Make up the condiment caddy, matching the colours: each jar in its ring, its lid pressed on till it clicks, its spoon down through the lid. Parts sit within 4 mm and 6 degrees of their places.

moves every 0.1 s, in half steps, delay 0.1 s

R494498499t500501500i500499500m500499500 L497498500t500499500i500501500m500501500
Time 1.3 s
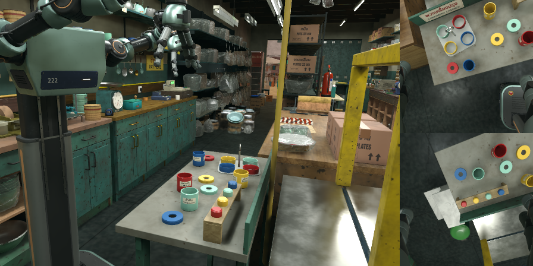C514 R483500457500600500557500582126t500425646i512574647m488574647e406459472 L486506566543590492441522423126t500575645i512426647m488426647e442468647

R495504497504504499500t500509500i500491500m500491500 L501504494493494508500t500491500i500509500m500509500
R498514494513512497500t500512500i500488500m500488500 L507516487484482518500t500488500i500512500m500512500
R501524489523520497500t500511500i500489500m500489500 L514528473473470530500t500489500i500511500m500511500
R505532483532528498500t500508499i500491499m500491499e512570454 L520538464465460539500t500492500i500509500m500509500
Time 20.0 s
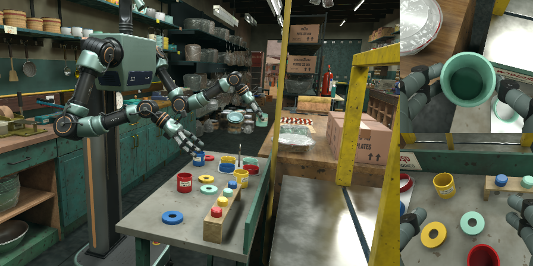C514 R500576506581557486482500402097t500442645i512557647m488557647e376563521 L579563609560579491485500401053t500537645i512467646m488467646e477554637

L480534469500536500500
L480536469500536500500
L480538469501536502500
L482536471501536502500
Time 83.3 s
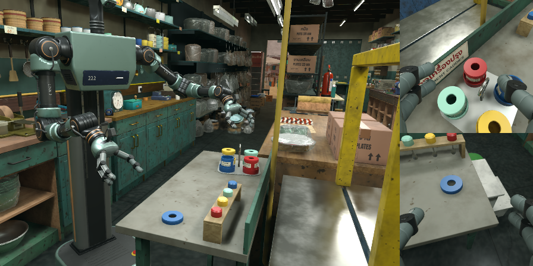C514 R446587460569557455449494414104t500439646i512560646m488560647e348570539 L549567579538556426409510460075t500547645i512455647m488454647e475534682

R586532476496492501500 L390516463496480508500
R582530477494492502500 L397524465495482507500
R579530477493494501500 L400530465497482505500
R566526483496496501500 L412528471499484506500
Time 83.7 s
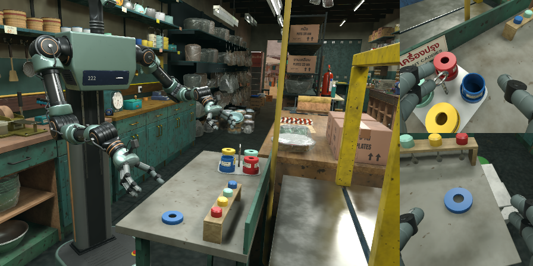C514 R465594455571556457454491412104t500439646i512560646m488560647e365566534 L527570571545556431415504448076t500547645i512454647m488454647e463544682

R551520487497496500500 L424526476499486506500
R525508493 L448518483500490503500
R507502499 L468512490500494503500
R498498501 L487504497
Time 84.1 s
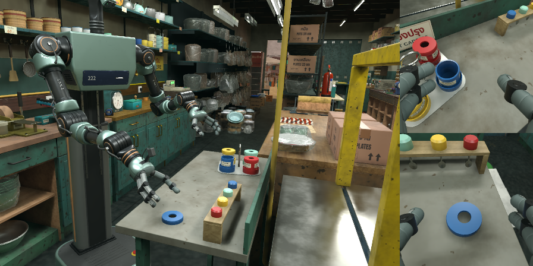C514 R476599452572555457456488411104t500439646i512560646m488560647e374561530 L512575566550557435421501439076t500547645i512454647m488454647e441562669

L496500501
hold
hold
hold
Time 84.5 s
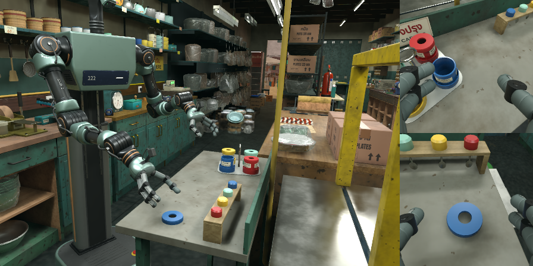C514 R476599452572555457456488411104t500439646i512560646m488560647e374561530 L510576566550558436421500438076t500547645i512454647m488454647e438563667

hold
hold
L497498500
hold
hold
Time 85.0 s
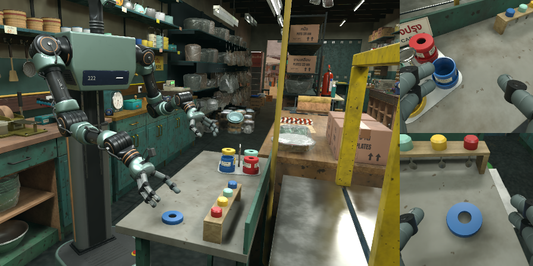C514 R476599452572555457456488411104t500439646i512560646m488560647e374561530 L510576566550558436421500438076t500547645i512454647m488454647e438563667

hold
R506520495t500509500i500492500m500493500
R517542489t500514500i500488500m500489500
R521556488i500488500m500489500
R521552488500498500500i500488500m500489500
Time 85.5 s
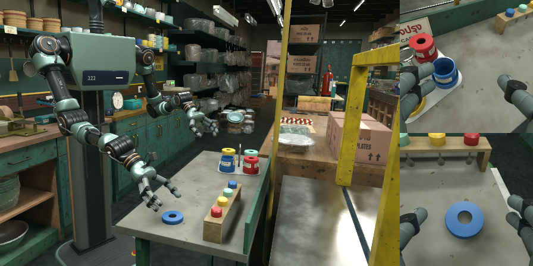C514 R478603451572555457456488411091t500446646i512554646m488555647e376559527 L510576566550558436421500438076t500547645i512454647m488454647e438564667

R515542490i500488500m500488500
R508526494t500503500i500489500m500488500
R502512499t500505500i500495500m500495500
Rt500508500i500497500m500496500
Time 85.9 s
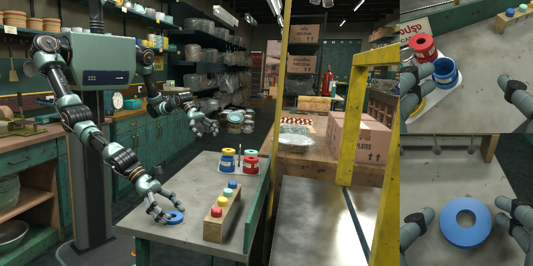C514 R482613448572555458457488411070t500453646i512540646m488541647e382554522 L510576566550558436421500438076t500547645i512454647m488454647e438564667

R496502501t500498500i500499500m500499500
Rt500506499i500492499m500491499
Rt500517497i500485497m500484497
R497502503500500503500t500528494i500477495m500477495
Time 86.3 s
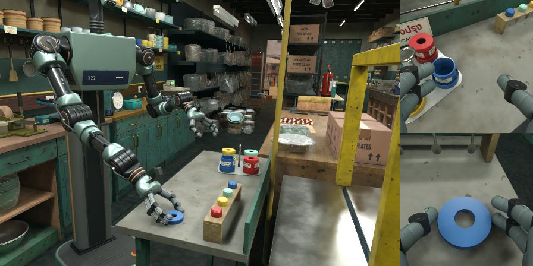C514 R482613448572555458457488411063t500456646i512536646m488537647e382554521 L510576566550558436421500438076t500547645i512454647m488454647e438563667

R497496503t500518497i500487498m500483497
R497478500t500512499i500496501m500484498
R497456500t500506500i500505503m500485499
R498432501t500503500i500506502m500487499
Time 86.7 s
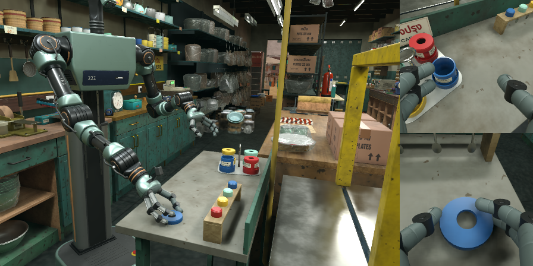C514 R482612448571556458457488411049t500462645i512519644m488538647e382554522 L510576566550558436421500438076t500547645i512454647m488454647e438564667

R498418501t500502500i500506501m500489499
R498408501t500501500i500505501m500491499
R498406501i500505501m500492499
R498402501t500502500m500493499
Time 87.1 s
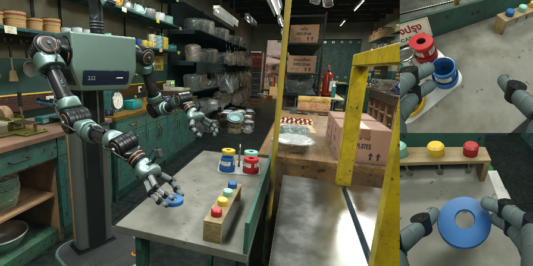C514 R482596448572556458457488411055t500458645i512525646m488536647e380557525 L510576566550558436421500438076t500547645i512454647m488454647e438563667

R500400500t500502500m500494499
R500402500t500502500i500502500m500495499
R498406501t500502500
R498424501
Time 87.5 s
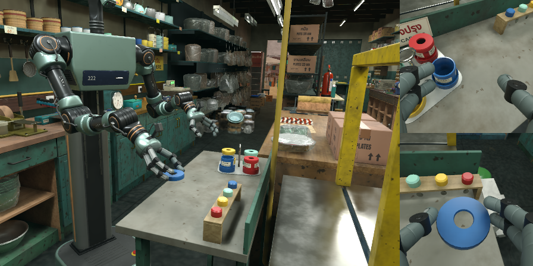C514 R482576448572556458457488411058t500457646i512529646m488535647e381556525 L510576566550558436421500438076t500547645i512454647m488454647e438563667

R497440500
R497466500t500504500i500499500m500494500
Rt500505499m500494499
Ri500498500
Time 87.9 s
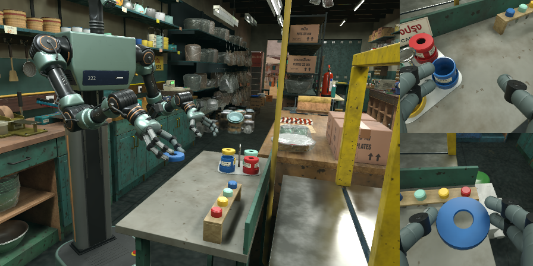C514 R482563448571556458457488411058t500457646i512530646m488535647e383554524 L510576566550558436421500438076t500547645i512454647m488454647e438563667

Rt500505500
Rt500503500i500501500 B500501501
Rm500495499 B501503507
Rt500502500 B502506518
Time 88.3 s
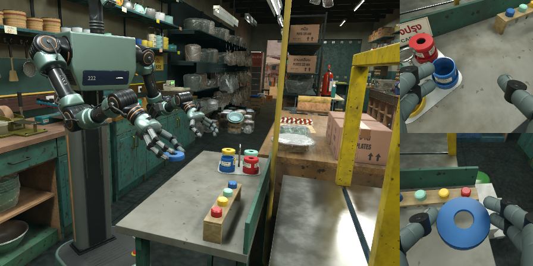C514 R482563448572556458457488411057t500457645i512528646m488535647e384554524 L510576566550558436421500438076t500547645i512454647m488454647e438563667

B504510531
B505515544
Rt500504500i500499500 B505519555
Rt500505500m500494500 B506522563
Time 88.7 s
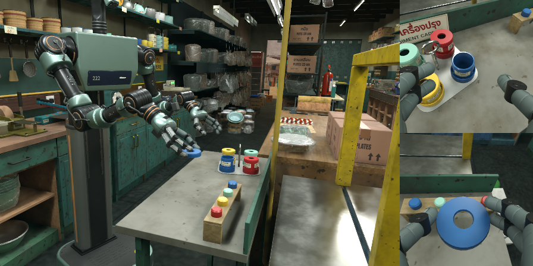C514 R498563460575555464465488407058t500457646i512530646m488535647e394554527 L516576579556558440427500432076t500547645i512454647m488454647e436564675

B506525571
B507526574
Rt500503500m500494499 B507527579
B507526578
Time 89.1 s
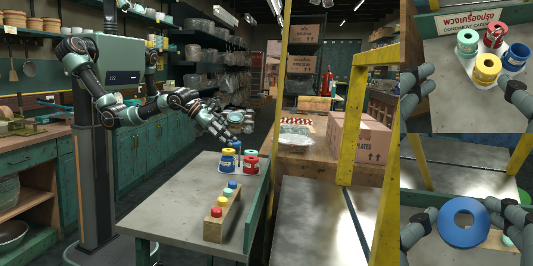C514 R534563494581556480484488402057t500458646i512529646m488536647e418554539 L528576615566558452442500419076t500547645i512454647m488454647e430563692

Rt500502500i500501500m500495499 B506526576
B506524571
B506521563
B505518553
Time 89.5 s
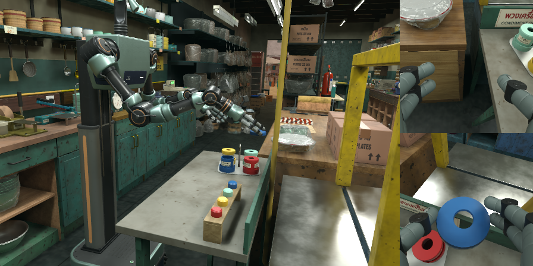C514 R564563540583556498506488401058t500457646i512529646m488535647e441554558 L531576656575558468461500408076t500547645i512454647m488454647e419563710

Rt500504500i500499500m500494499 B504514543
Rt500505500 B503510531
B502506518
R496498495502500499500
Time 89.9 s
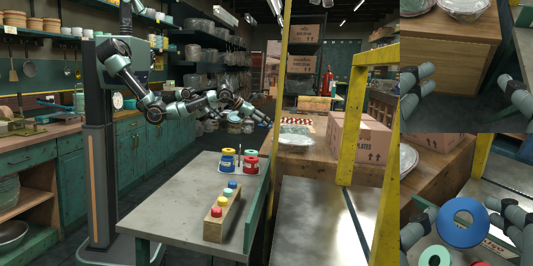C514 R576563570583556509519487403058t500457646i512529646m488535647e452554571 L529576681579558478474500404076t500547645i512454647m488454647e410563718

R497498497t500503500
Ri500501500m500495500
Rt500502500
hold
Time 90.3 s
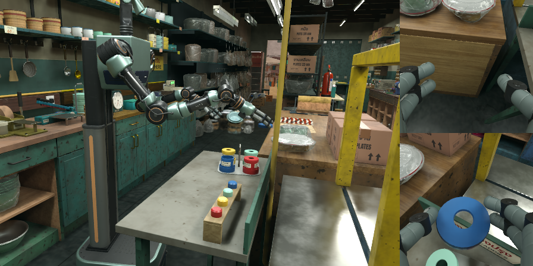C514 R577563572583555510520488403057t500457646i512529646m488535647e453554572 L528576682579558479475500403076t500547645i512454647m488454647e409564719

Rm500495499
Rt500504500i500499500m500494499
Rt500505500
Rt500505499
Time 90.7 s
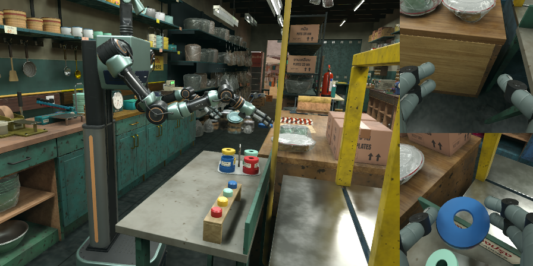C514 R577563572583555510520488403058t500457646i512529646m488535647e453554572 L528576682579558479475500403076t500547645i512454647m488454647e409563719

hold
R496498498t500503500
R479498494i500501500m500495499
R456498484t500502500
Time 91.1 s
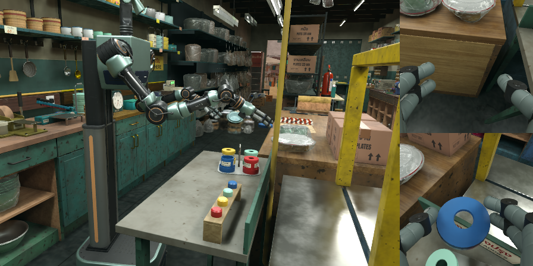C514 R577563572583555510520488403057t500457646i512529646m488535647e453554572 L528576682579558480475500403076t500547645i512454647m488454647e409563719

R430498474
R413498465500502500500t500504500
R404504464501502502500t500505500i500499500
R406510466t500506500m500494500
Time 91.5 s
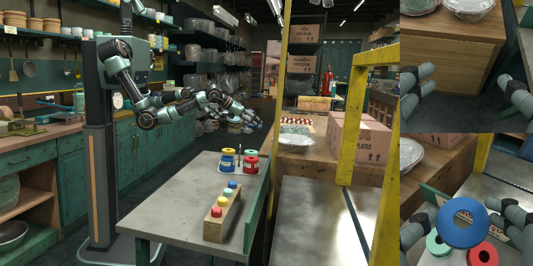C514 R562563566583555509519488403058t500457646i512529646m488535647e443561570 L528576682579558479475500403076t500547645i512454647m488454647e409563719

R407524465t500505500
R411536466500502500500t500504500m500494499
R419554470t500502500i500501500
R434568476501502502500m500494499
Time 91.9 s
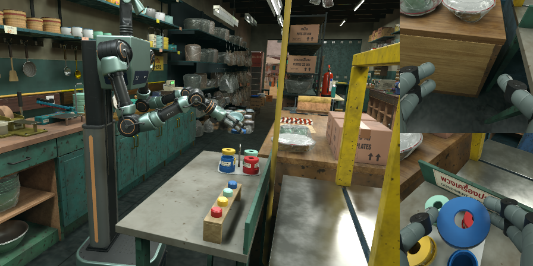C514 R543569560583556509518488402057t500458646i512529646m488536647e425568562 L528576682579558479475500403076t500547645i512454647m488454647e409564719

R452574482m500495499
R470570488
R485554494t500505499i500499500m500494499
R493532498
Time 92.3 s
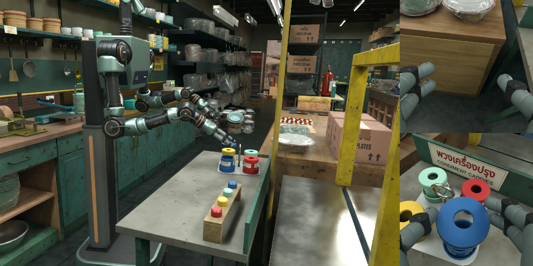C514 R534584556582556509518489402058t500457646i512529646m488535647e410570557 L528576682579558480475500403076t500547645i512454647m488454647e410564719

R497516500500502500500
Rt500504500
Rt500503500i500501500m500495499
Rt500502500
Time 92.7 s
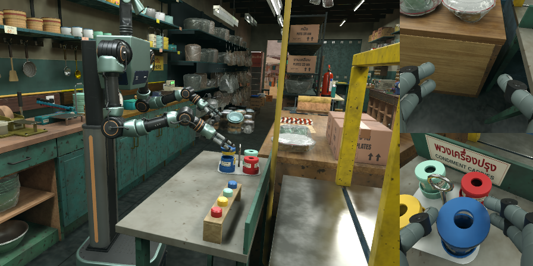C514 R534588556582556508517489402057t500457645i512529646m488535647e408570558 L528576682579558480475500403076t500547645i512454647m488454647e410564719

R497498500
R497510503t500502500i500501500
R497528503t500503500
R497534503499500498500t500504500i500499500
R498530501t500505500m500494500
